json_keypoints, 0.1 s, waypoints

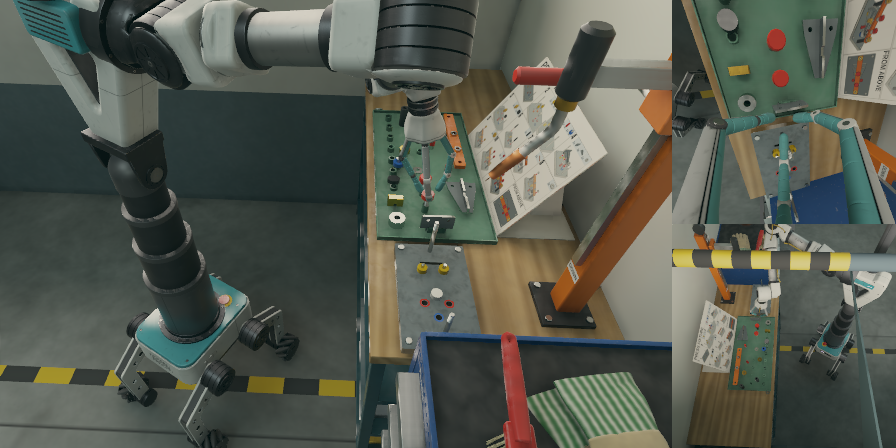R 345 -545 911, 3 -23 -97, -13 -97 22, 31, tips 0 -22 200, 19 11 199, -19 11 199. Base. Camera -412 -741 1583, 60 35 -72, 52 -86 2
{"arm": {"points": [341.3, -517.9, 1028.2, 348.1, -520.7, 905.7, 341.4, -570.2, 917.2], "thumb": [0.0, -22.0, 199.8], "index": [19.0, 11.3, 199.4], "middle": [-19.2, 10.8, 199.5]}, "base": [0.0, 0.0, 0.000]}

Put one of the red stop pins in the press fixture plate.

{"arm": {"points": [392.2, -501.6, 1022.6, 394.9, -504.4, 900.0, 393.0, -554.0, 911.7], "thumb": [0.0, -21.6, 199.8], "index": [18.8, 11.5, 199.3], "middle": [-18.6, 10.8, 199.4]}, "base": [0.1, 0.1, 0.000]}
